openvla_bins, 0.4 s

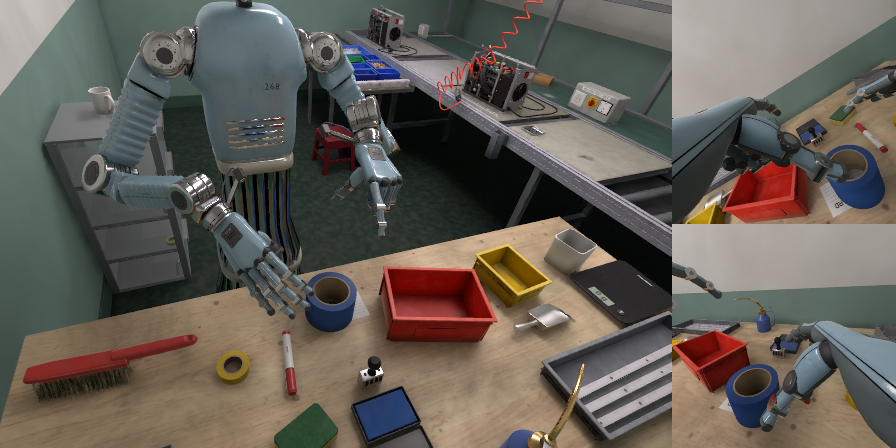R -97 89 757, 55 40 73, 49 55 -67, 108, tips 17 27 128, 26 178 116, 6 196 114, -18 202 93, -42 177 76. L 64 -13 774, -18 88 44, -31 -48 82, 84, tips 68 -22 116, 27 -183 112, 6 -63 69, -9 -58 64, -21 -58 56. Camera 1596, 8 -77 -63

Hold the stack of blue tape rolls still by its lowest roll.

148 153 152 125 122 127 255 128 127 128 128 128 128 128 128 128 128 128 128 128 128 128 123 156 194 172 146 137 198 128 128 128 128 128 128 128 128 128 128 128 128 128 128 128
